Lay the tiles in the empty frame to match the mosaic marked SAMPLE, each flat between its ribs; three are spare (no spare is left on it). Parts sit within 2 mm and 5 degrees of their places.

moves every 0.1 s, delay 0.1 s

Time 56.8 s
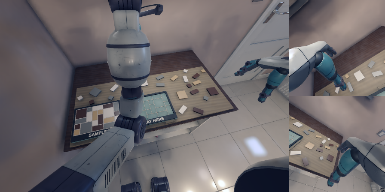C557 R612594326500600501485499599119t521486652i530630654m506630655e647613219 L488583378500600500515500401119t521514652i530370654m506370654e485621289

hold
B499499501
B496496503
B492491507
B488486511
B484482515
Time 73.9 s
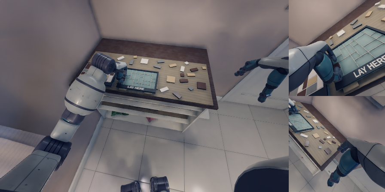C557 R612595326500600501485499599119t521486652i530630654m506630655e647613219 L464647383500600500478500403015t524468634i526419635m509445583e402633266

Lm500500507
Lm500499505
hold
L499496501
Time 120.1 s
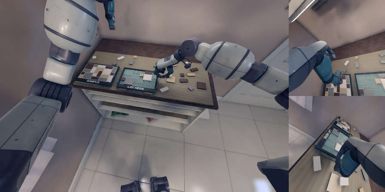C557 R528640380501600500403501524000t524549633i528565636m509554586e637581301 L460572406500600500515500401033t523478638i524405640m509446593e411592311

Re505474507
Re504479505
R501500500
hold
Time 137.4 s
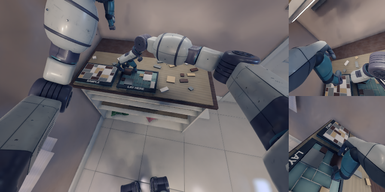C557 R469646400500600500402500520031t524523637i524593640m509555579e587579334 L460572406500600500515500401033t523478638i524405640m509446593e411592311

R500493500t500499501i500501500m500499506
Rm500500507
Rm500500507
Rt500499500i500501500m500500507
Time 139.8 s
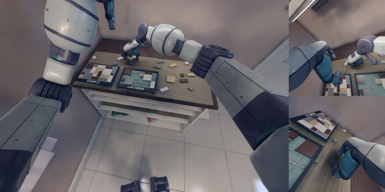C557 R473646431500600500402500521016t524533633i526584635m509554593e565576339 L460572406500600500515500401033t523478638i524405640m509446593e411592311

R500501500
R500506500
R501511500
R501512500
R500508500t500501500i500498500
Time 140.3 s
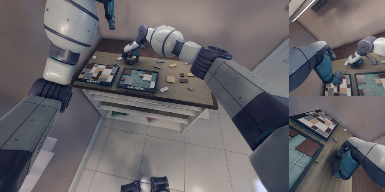C557 R473649431500600500402500521016t524533633i526584635m508554593e564577339 L460572406500600500515500401033t523478638i524405640m509446593e411592311

R500504500t500505500i501495500
R500503500
Ri501495500
Ri500495500
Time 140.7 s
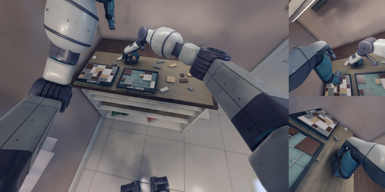C557 R473651431500600500402500522010t524537633i526579635m508554593e564579339 L460572406500600500515500401033t523478638i524405640m509446593e411592311

Rt500497500i499500500
Rt500500499i500498499m500500498
Rt501503498i501496498m500499496
Rt500507498i501493497
Rm500500496
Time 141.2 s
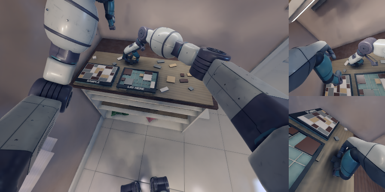C557 R473651431500600500402500522010t524536633i526578635m509554591e563579339 L460573406500600500515500401033t523478638i524405640m509446593e411592311

R500496500i501493497m500500496
R500491500m500500496
R504482497t501507497m500500496
R512475489m500500496
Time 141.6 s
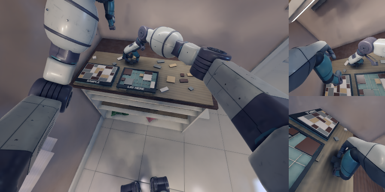C557 R473649431500600500402500522009t524536634i526577635m509554586e564578339 L460573406500600500515500401033t523478638i524405640m509446593e411592310

R523475480
R532483471499499500500m500500496e556494491
R537493466e558496487
R539498464
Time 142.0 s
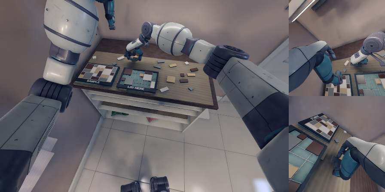C557 R481640424500600501402500521009t524536634i526577635m509554582e580575337 L460572406500600500515500401033t523478638i524405640m509446593e411592311

R539501464i501493498m500502498
R539501464
R539500464499499500500
R540500464e547496476
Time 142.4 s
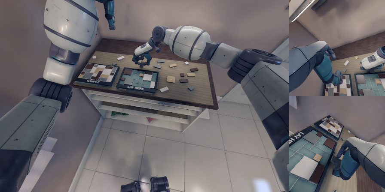C557 R496640410500600501402500521010t524536633i526577636m509555579e602575329 L460572406500600500515500401033t523478638i524405640m509446593e411592310

R538502465e544495475
R536505467e540496475
R529508473498499501500e531499479
R520509483e519501486
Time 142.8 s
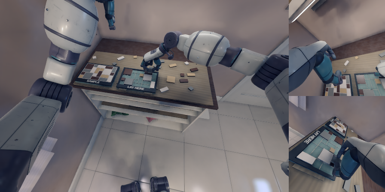C557 R511640396500600501402500520010t524536633i526577636m509556579e620574319 L460572406500600500515500401033t523478638i524405640m509446593e411592311

R509509492499499500500
R502505497
hold
hold
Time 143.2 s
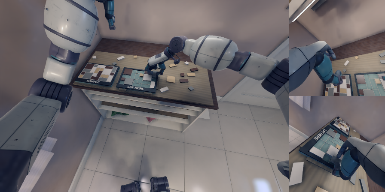C557 R516643391500600500402500519010t524536633i526577636m509556579e626574315 L460572406500600500515500401033t523478638i524405640m509446593e411592311

hold
hold
R500501500
R500503501
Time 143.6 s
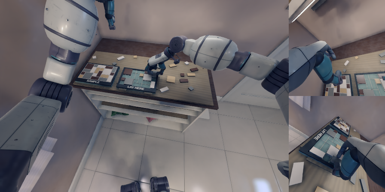C557 R516643391500600500402500519010t524536633i526577636m509556579e626574315 L460572406500600500515500401033t523478638i524405640m509446593e411592311

R500506501
R500508500t501506498i501495498
R500506500t500502499i500498499
R500503500t500499500i500501500
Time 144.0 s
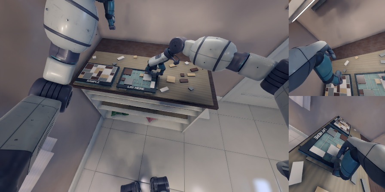C557 R516645392500600500402500519010t524536633i526577636m509556579e625575315 L460572406500600500515500401033t523478638i524405640m509446593e411592311

hold
R500499499t500498500i500502500
R500495500t500497500i499505500m500499504
R500491500t500496500i499506500m500500507
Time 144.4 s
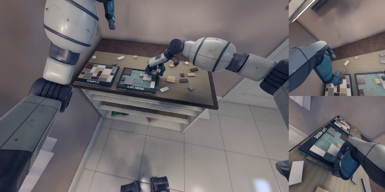C557 R516646391500600500402500519012t524535633i526578636m509556579e625575315 L460572406500600500515500401033t523478638i524405640m509446593e411592311

Rt500498500m500500507
R500497500t501500500i500502499m500500508
R500500500t500501500m500500506
Rm500499506
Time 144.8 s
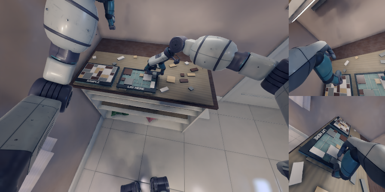C557 R516643391500600500402500519017t524532633i525584636m509555587e625575315 L460572406500600500515500401033t523478638i524405640m509446593e411592311

hold
R502497500500504500500
R505492500500509500500m500500501
R517490501500515500500
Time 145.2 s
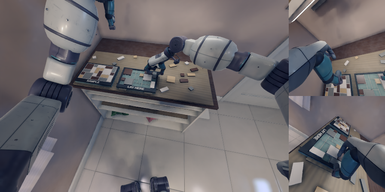C557 R517643391500600500402500521016t524532633i526584635m509554592e626574315 L460572406500600500515500401033t523478638i524405640m509446593e411592310

R533492502500522500500
R548495504500527500500e535485472
R555497504501528500500e536484469
R557499504501528500500e534485468
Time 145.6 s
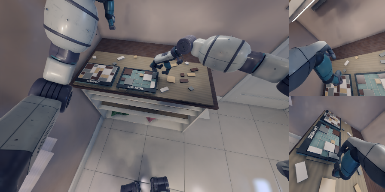C557 R528640392500600499412500547016t524533633i526584635m509554593e636570307 L460572406500600500515500401033t523478638i524405640m509446593e411592310

R557501503500528500500
R557500504500529500500
R557500504500529499500
R557501504500528499500
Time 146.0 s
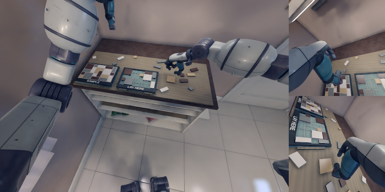C557 R551640394500600500437500577016t524533633i526584635m509554593e648565295 L460572406500600500515500401033t523478638i524405640m509446593e411592311

R557500505500528499500
R555503504501528499500e515491479
R551508503501529499500e511493484
R539513503500526499500
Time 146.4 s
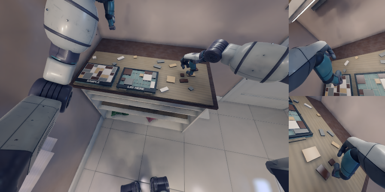C557 R574640396500600500471500596016t524533633i526584635m509554593e655562285 L460572406500600500515500401033t523478638i524405640m509446593e411592311

R523516502500520499500
R508514501500512499500
R501508500500506499500
hold
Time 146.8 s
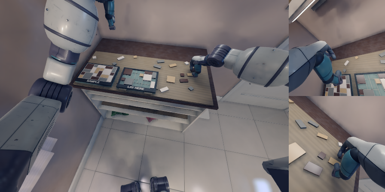C557 R585645396500600500500500600016t524533633i526584635m509554593e656563282 L460572406500600500515500401033t523478638i524405640m509446593e411592311

hold
hold
hold
R498506500
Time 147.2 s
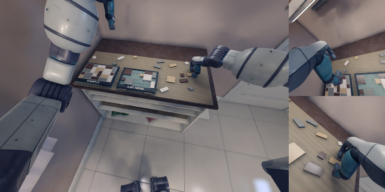C557 R585646396500600500502500600016t524533633i526584635m509554593e656563283 L460572406500600500515500401033t523478638i524405640m509446593e411592311

R498511500
R498512500
R500508500t500502500i500499500
R500505500t500505500i500495500
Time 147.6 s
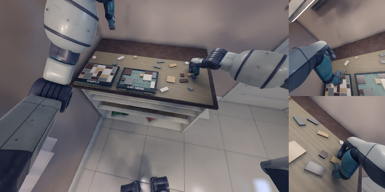C557 R584649396500600500501500600016t524533633i526584635m509554593e655565283 L460572406500600500515500401033t523478638i524405640m509446593e411592310

R500503500
Ri501495501
Ri501495500
Rt500497500i500499500
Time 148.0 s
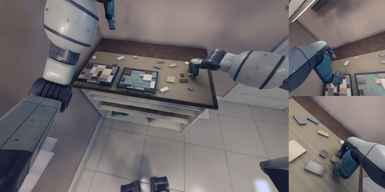C557 R584650396500600500501500600009t524537634i526579636m509554593e655565283 L460572406500600500515500401033t523478638i524405640m509446593e411592311

Rt500499499i500498498m500500499
Rt501503498i501496498m500499496
Rt501507497i501493497
Rm500500496
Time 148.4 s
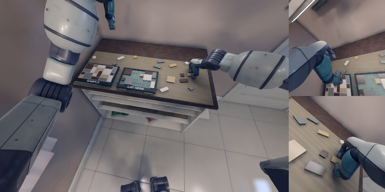C557 R584651396500600500501500600010t524536633i527577635m509554591e655565283 L460572406500600500515500401033t523478638i524405640m509446593e411592311

R500497500m500500496
R500490500m500500496
R494481498m500500496
R482474496500501500500m500500496
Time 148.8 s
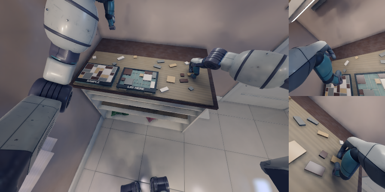C557 R584648396500600500502500600010t524536633i526577635m509554586e655565283 L460572406500600500515500401033t523478638i524405640m509446593e411592310

R467475492500502500500
R455484489500503500500m500500496e489505516
R449494487500504500500e484511521
R447498487500504500500e480515524
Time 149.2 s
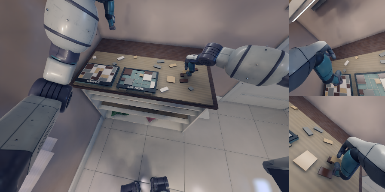C557 R570640393500600500505500600010t524536633i526577635m509554581e654565286 L460572406500600500515500401033t523478638i524405640m509446593e411592311

R446500487500503500500m500501498e477518525
R446500487500503500500e474518526
R446500486500504500500e472519527
R446500486500504500500e469520527
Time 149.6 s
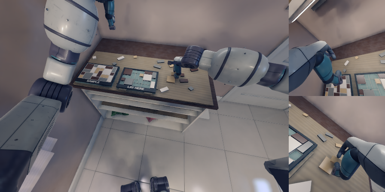C557 R549640388500600500510500600010t524536633i526577635m509555579e645571296 L460572406500600500515500401033t523478638i524405640m509446593e411592311

R446500486499503500500e467520527
R447500487499503499500e464519527
R447501486500503499500e461519527
R446500487500504500500e459518527
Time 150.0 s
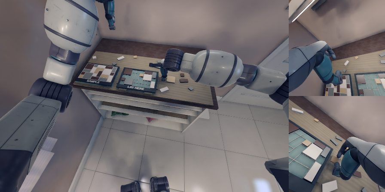C557 R528640382500600500515500599010t524536633i526577635m509555579e632579307 L460573406500600500515500401033t523478638i524405640m509446593e411592311

R448501486500504500500e458518525
R451503487500504500500e458518522
R460506490e464515516
R474508494500502500500
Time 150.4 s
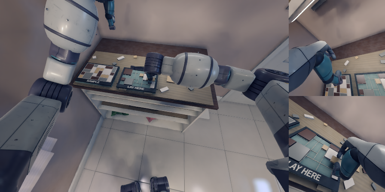C557 R507640377500600500520500598010t524536633i526577635m509555579e616586316 L460572406500600500515500401033t523478638i524405640m509446593e411592311

R488508497
R496505498500501500500
hold
hold
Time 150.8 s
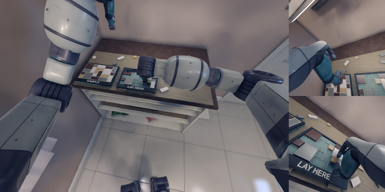C557 R502643376500600500522500598010t524536633i526577635m509555579e609590319 L460572406500600500515500401033t523478638i524405640m509446593e411592311

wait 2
R500502500500499500500
R500504501
R500507501500499500500
R500508500t500505498i501495498m500501500
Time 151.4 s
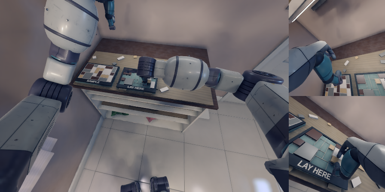C557 R502644376500600500521500598010t524536633i526577635m509555579e609590319 L460572406500600500515500401033t523478638i524405640m509446593e411592311

R500507499t500502499i500498499m500501500
R500503500t500499500i500501500m500499500
Rm500499500
R500498500t500498500i500502500
